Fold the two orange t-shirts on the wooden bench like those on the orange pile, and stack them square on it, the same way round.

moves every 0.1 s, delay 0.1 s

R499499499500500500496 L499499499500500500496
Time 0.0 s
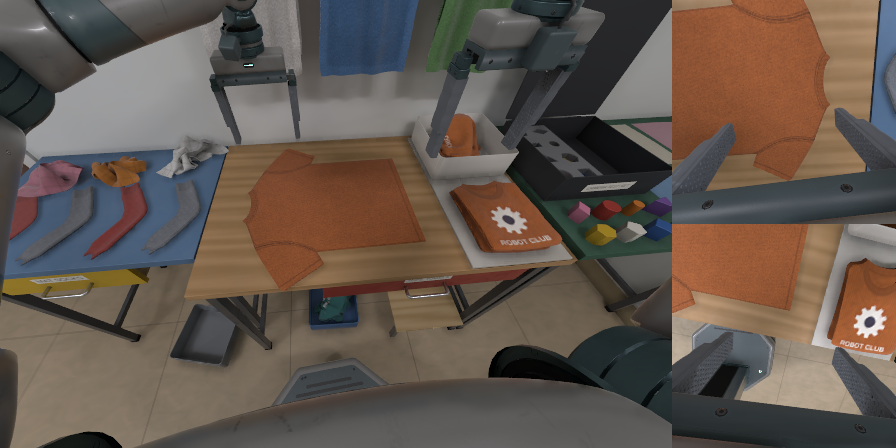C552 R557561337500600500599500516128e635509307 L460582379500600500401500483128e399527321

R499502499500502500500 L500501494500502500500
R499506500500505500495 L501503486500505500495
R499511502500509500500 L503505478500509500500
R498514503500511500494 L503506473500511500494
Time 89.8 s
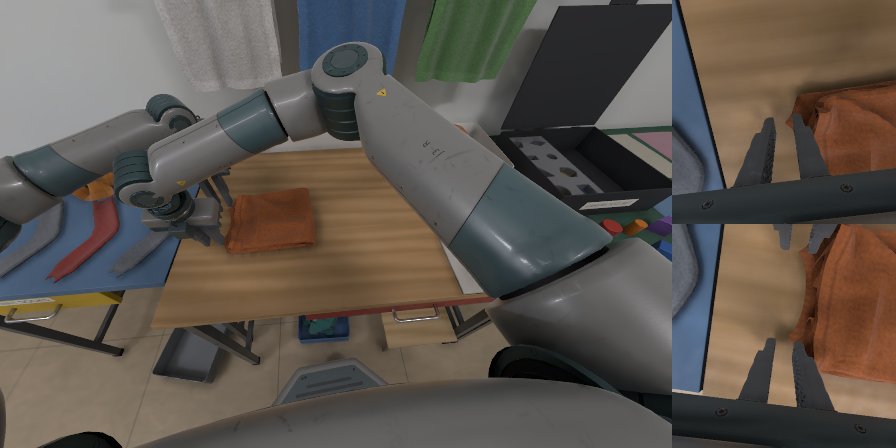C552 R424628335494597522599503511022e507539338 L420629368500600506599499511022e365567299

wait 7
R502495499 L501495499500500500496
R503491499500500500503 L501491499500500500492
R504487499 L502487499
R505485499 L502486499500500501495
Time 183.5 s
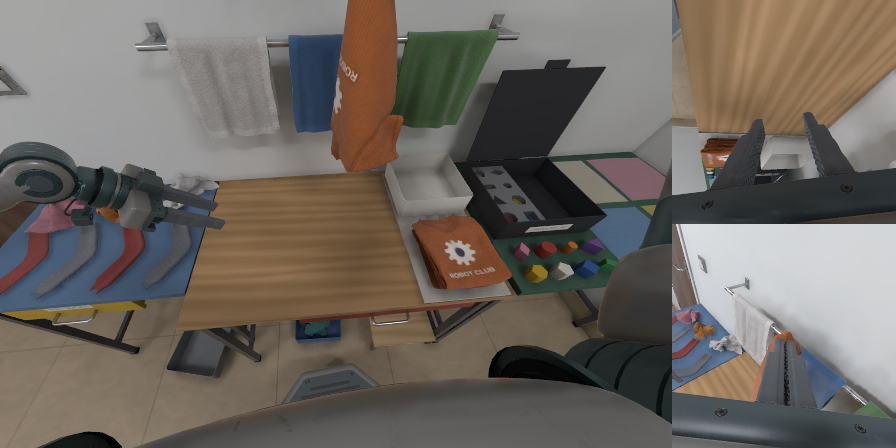C552 R513496381432545558565500576002e621521328 L431608339556575536449497586050e338541254

R479506479499495500500 L498500495502502495500
R481507479499495500500 L498500495502502495500
R482508479499495499500 L498500495502503495500
R484508478500496499500 L498500495502503495500
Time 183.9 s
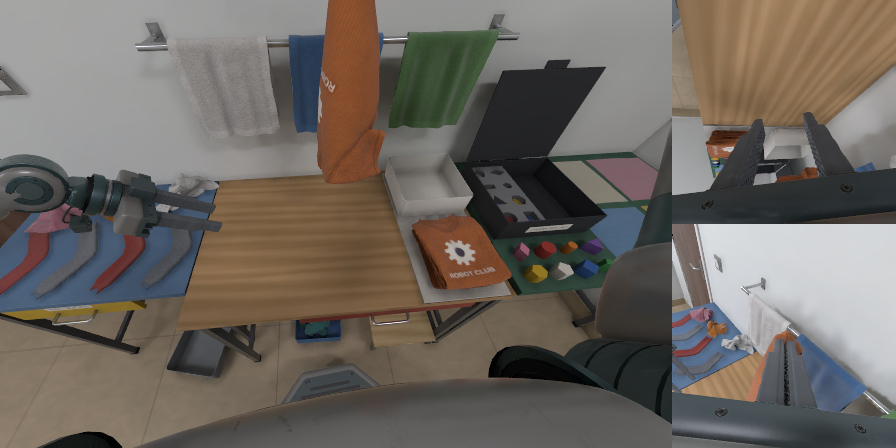C552 R507498375430545555561500579002e619521330 L431608338560571535451498587050e337544250

R484508478500496500500e496498502 L498500495502502495500
R486508478500496500500 L498500494502502495500
R487508478500496500500 L499500494502502495500
R488508479500496500500 L498500495502502495500
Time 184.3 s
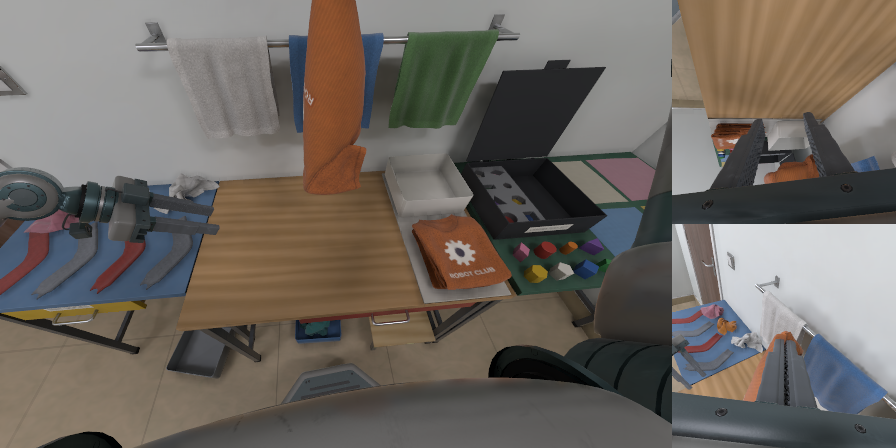C552 R501502367427546551558499582002e618521330 L430609337566566535454499589050e336547246

R488509479500496500500 L499500495502502496500
R489509480499496500500 L498500496502501496500
R490509481499496499500 L499500496502501496500
R492508481 L498500496501501496500
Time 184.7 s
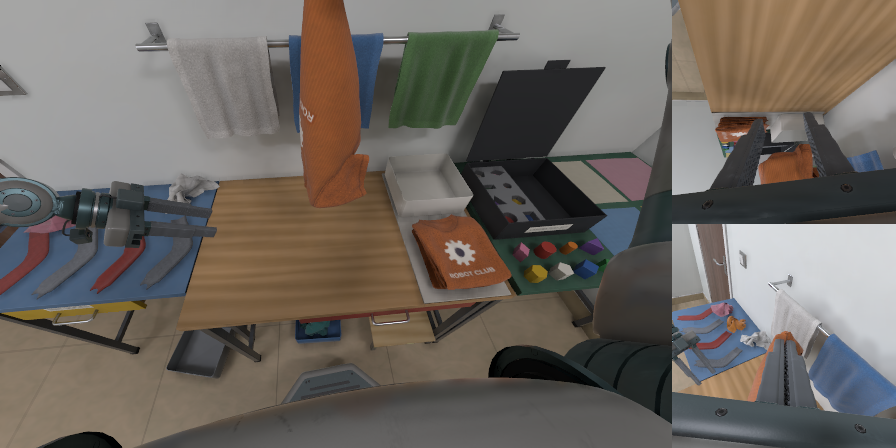C552 R497505361426547548554500584002e617521331 L429609336570562536455499589050e335549243

R492507482500497500500 L499499495501502497500
R493507483500497500500 L499500495501502497500
R494507484500497500500 L500499496502502497500
R495507485500497500500 L500500496501501497500
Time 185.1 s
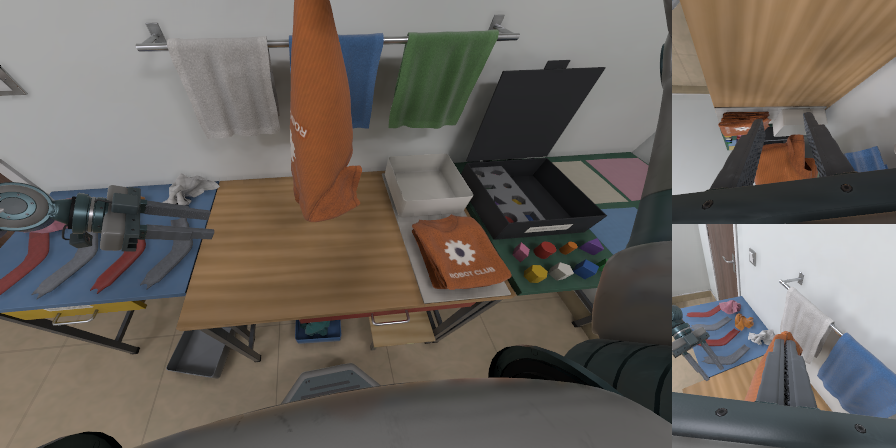C552 R494508356424547546552500586002e616522332 L428609334573559535457500590050e335551241

R496506486 L499499497501501498500
R498503490
R500501494500499500500 L500499498
hold
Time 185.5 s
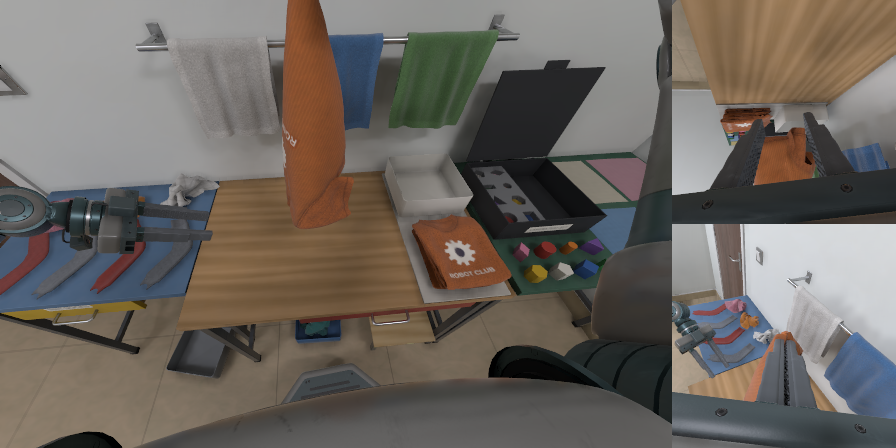C552 R493509353424547544550500586002e616522332 L428609334574558535458500591050e335552239

hold
hold
hold
hold
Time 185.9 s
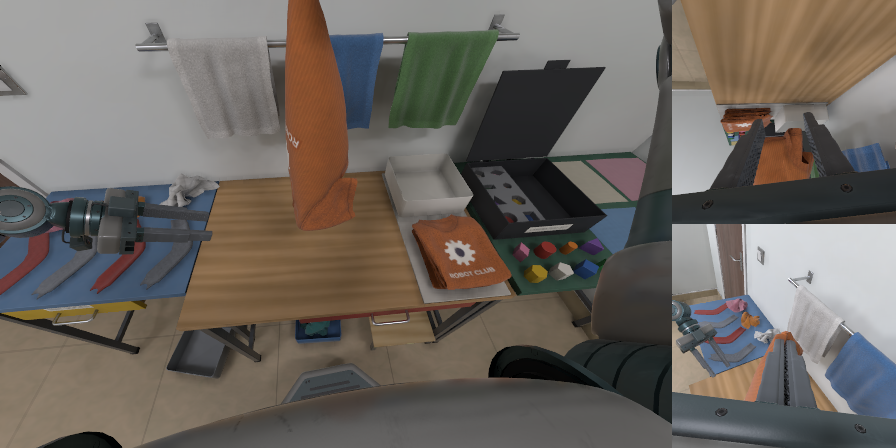C552 R493510353424547544550500587002e616522332 L428609334574558535458500591050e335552239

R502499499 L502499499
R503499499 L503499499
hold
hold
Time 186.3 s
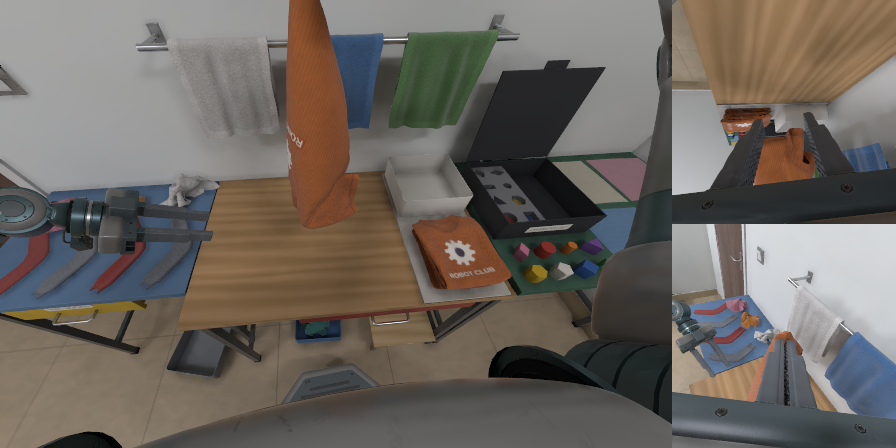C552 R493510353424547544550500587002e616522332 L428609334574558535458500591050e335552240

hold
hold
R501499498
hold
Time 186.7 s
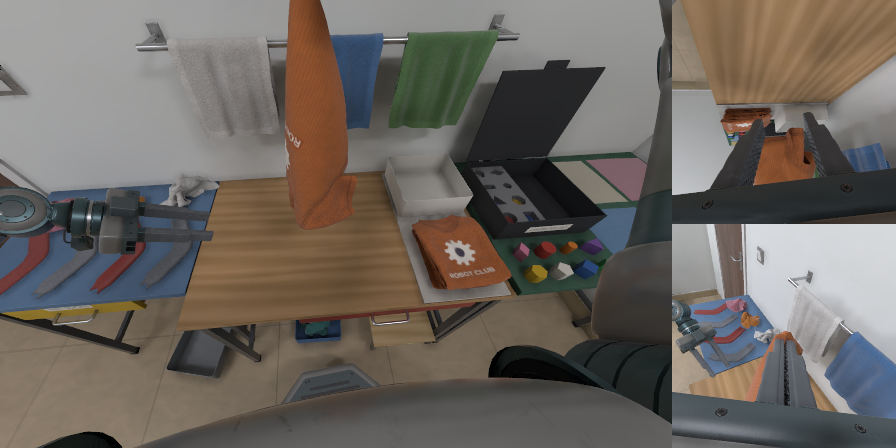C552 R493510353424547544550500587002e616522332 L428609334574558535458500591050e335552240

hold
hold
hold
hold
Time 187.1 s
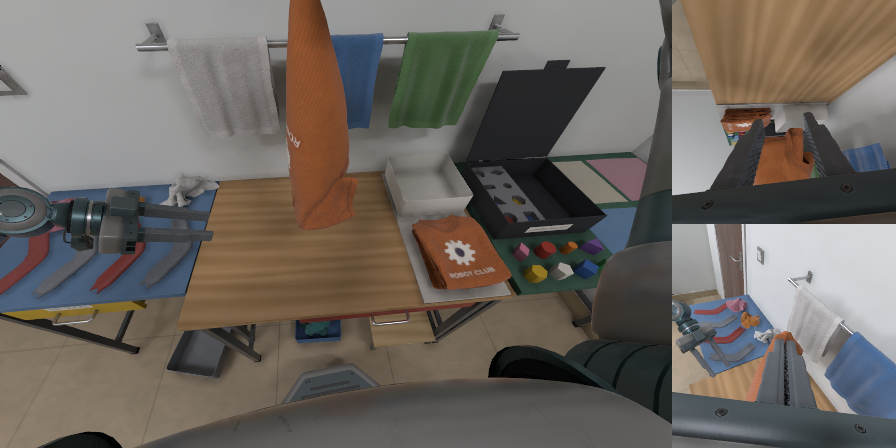C552 R493510353424547544550500587002e616522332 L428609334574558535458500591050e335552240

hold
hold
hold
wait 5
R500493501 L504499501502500496500
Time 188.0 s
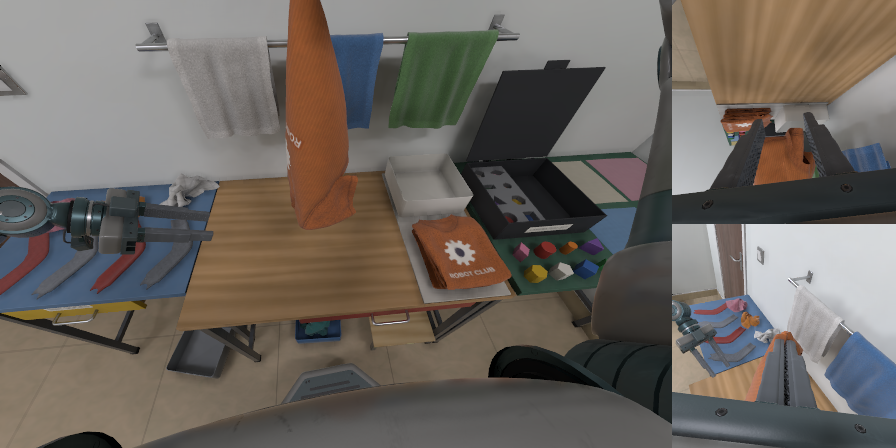C552 R493510353424547544550500587002e616522332 L428609334574558535458500591050e335552240

R499486504 L506499504504499493497
R498479507 L508499506505498490500
R498476509 L510498508506497488500
R497474510 L512498508507497486500
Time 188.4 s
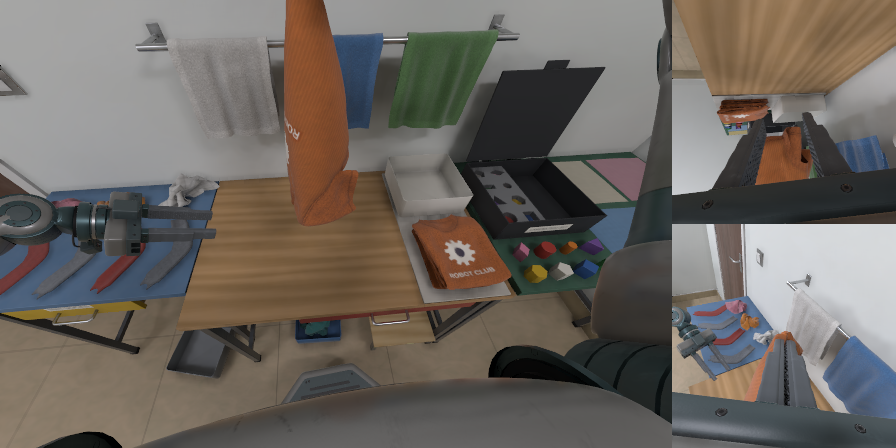C552 R492503356424547544550500587002e614520333 L431609336580546539456500590047e335555239

R497473510 L513498508508497485500
R498476509 L511498507507498487500
R499480506 L509498506506498489500
R499484505 L509497505505498491500
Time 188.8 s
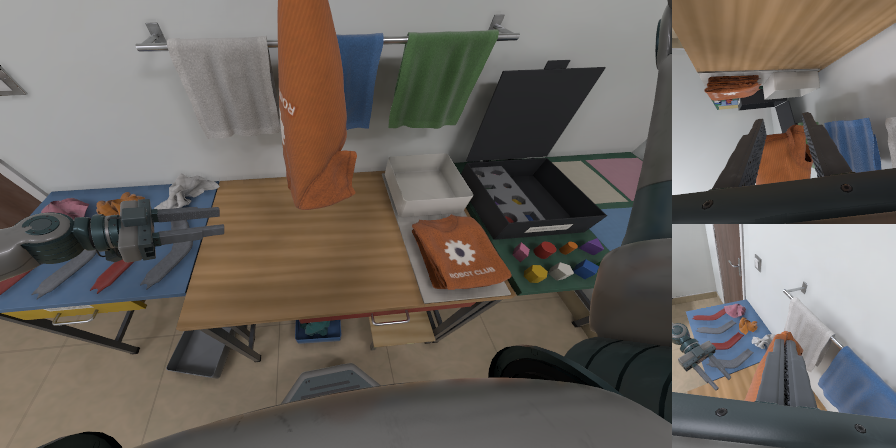C552 R491496359424547544550500587002e610516333 L434609339584532544454500589047e336562240

R500485505 L509498503505498492497
R500486504 L509498503505498492500
R500486504 L509498502505499492500
R499487504 L508498502504499492500e507541492
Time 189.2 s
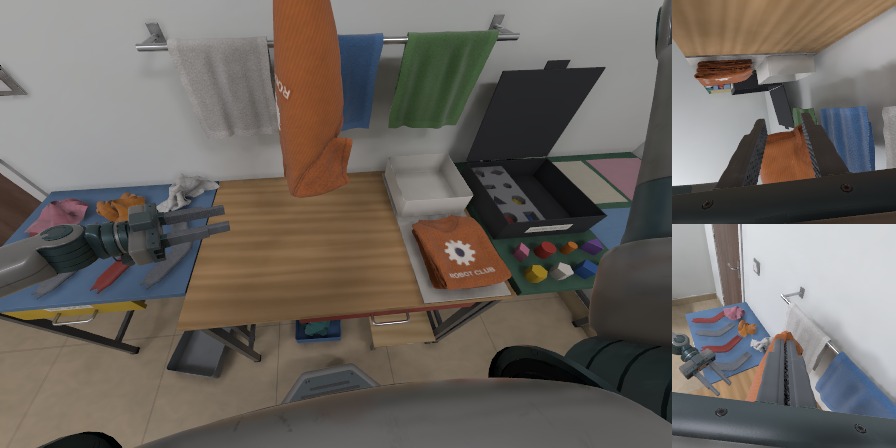C552 R491491361424547544550500587002e608513334 L438609340586520547452500588044e336570239

R499487504 L508497502504498492500e508540492
R499487504e495492499 L507498502504498492500e509540491
R499484505 L511496501506499489500e514547494
R499480506 L515495502508502485500e521560496
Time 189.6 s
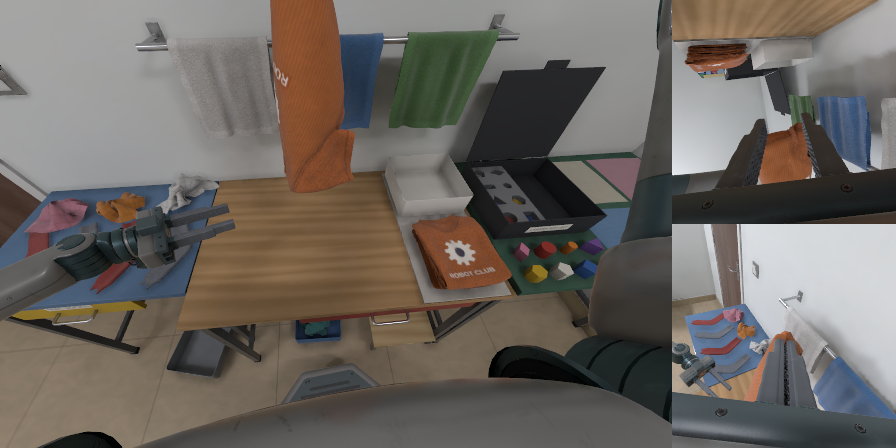C552 R490486363424547544550500587002e606510333 L440608341587508549451500587044e339583236

R498478508 L520492502509504482500e529570499
R498478508 L521490503510505480497e536574502
R498481508 L522486503510505479500e543574505
R499483505 L523484503510505479500e550574507
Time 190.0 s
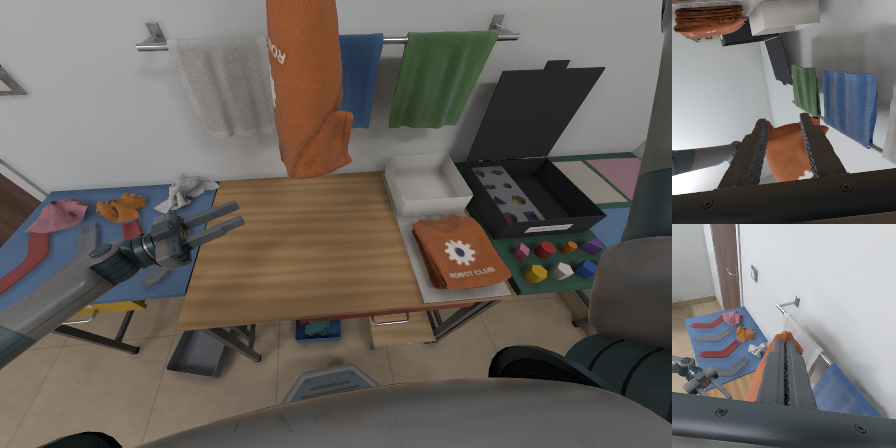C552 R489480366424547544550500587002e602506333 L446605342589485544456501590041e350607236

R500487503 L524482503510505479500e556571510
R501492501 L524483503510506480500e560565514
R501496500 L523484503508508481500e559555520
L522484503506511483500e554543527
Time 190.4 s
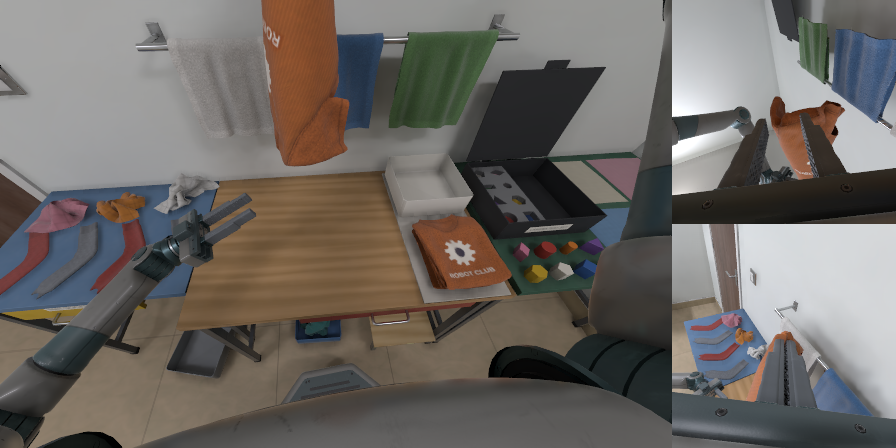C552 R488477367424547544550500587002e600505333 L454600344585459534463500593041e369630240

R501499499 L521484503503514485500e549533530
L520484503503515486500e547526533
L519485503502514487500e547522532
L518485503502513487500e547519530
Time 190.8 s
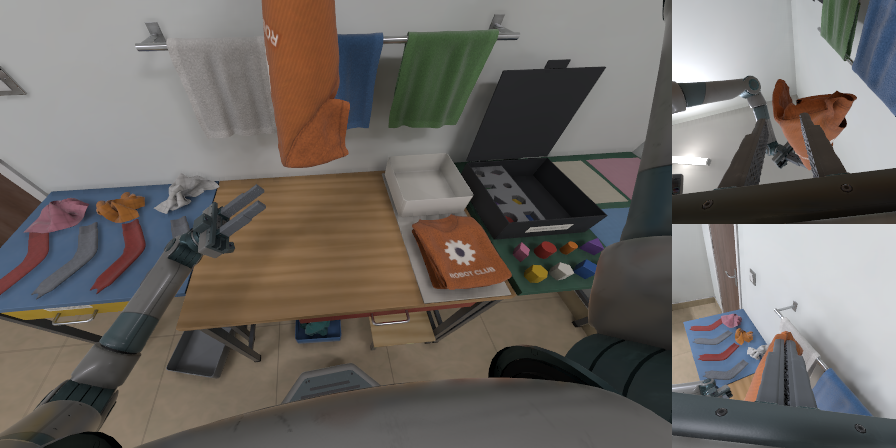C552 R488477367424547544550500587002e600504333 L461595345581444518479502598041e386640250

L517485502502513488500e547517529
L516486502502512489500e547514527
L515487502502511490500e546512525
L513488502502510490500e544509523
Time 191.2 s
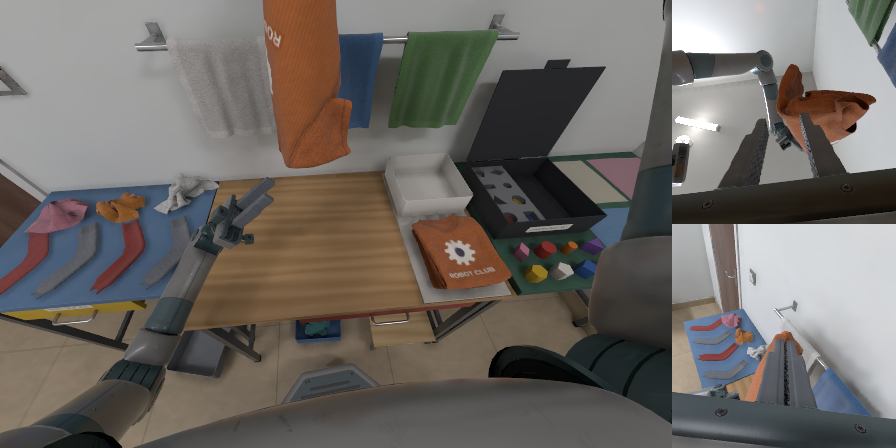C552 R488477367424547544550500587002e600505333 L466590346574433506494502600041e402645259

L511489502502509491500e540507521
L510490501501508492500e534504518
L507492501501506495500e524502514
hold
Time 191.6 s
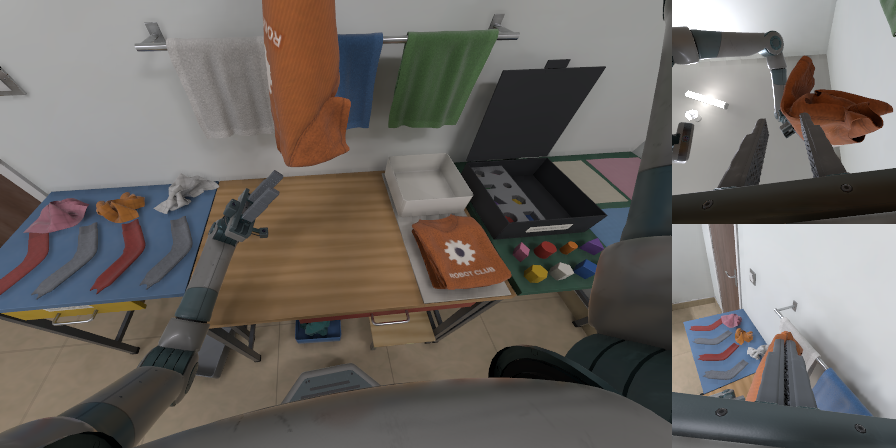C552 R488477367423547544550500587002e600505333 L470587347567426497504500600041e414647265

hold
hold
hold
L500499498
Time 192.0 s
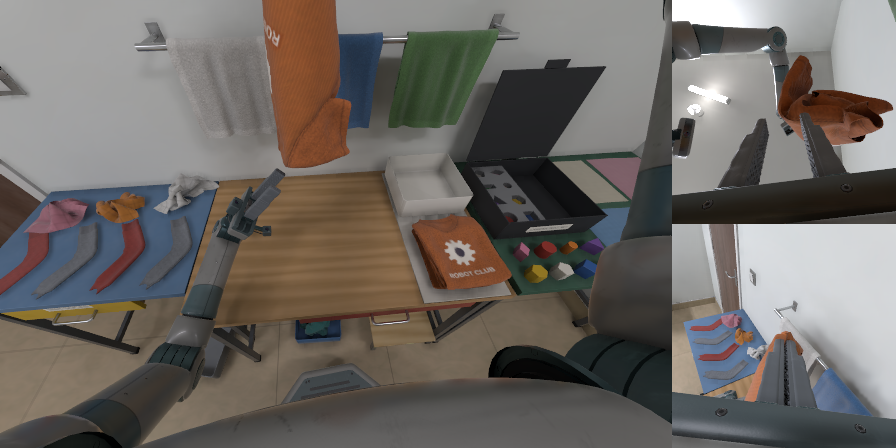C552 R488477367423547544550500587002e600504333 L470586347567426497505500600041e415647265

hold
R499499498
hold
R498499498
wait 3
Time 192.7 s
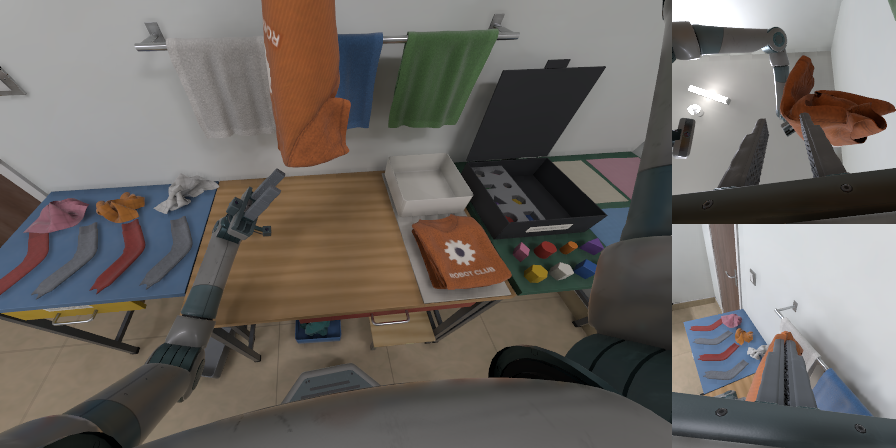C552 R488477367423547544550500587002e599504333 L470586347567426497505500600041e415647265

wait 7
L506499500500499499500e513502501
L512499501500497499500e526506499
L519498502500495499500e537509497
L523496502500494499500e540509496
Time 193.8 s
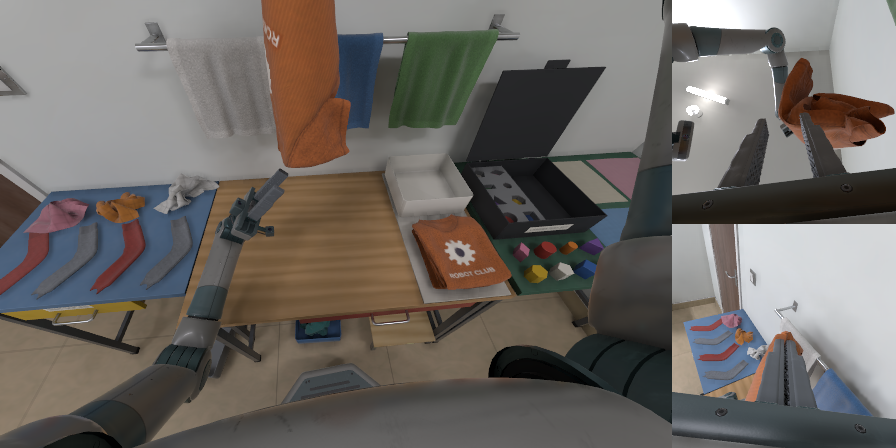C552 R488477367424547544550500587002e600504333 L473586348566425499502500600041e422649264

L524494502500493498500
L523493503500493498500
L520491503500494498500
L518489502500495499500
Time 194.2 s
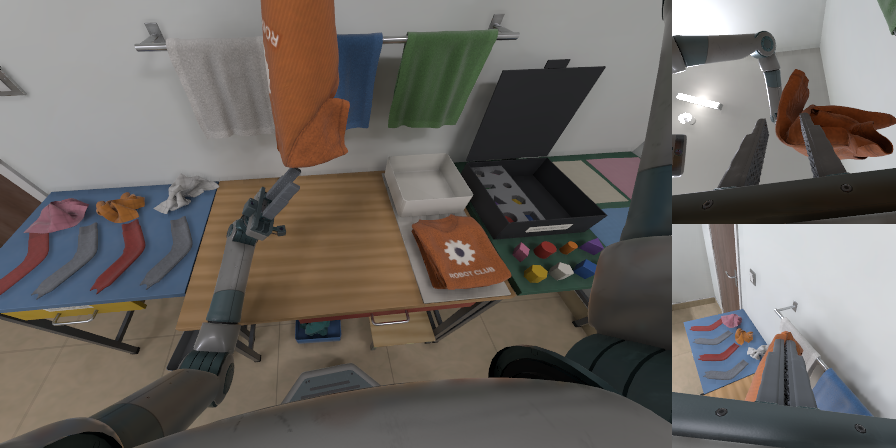C552 R488477367423547544550500587002e599504333 L481584349565424504494500600041e432652263

L515485501500497499500
L513482501
L510479501
L507478500
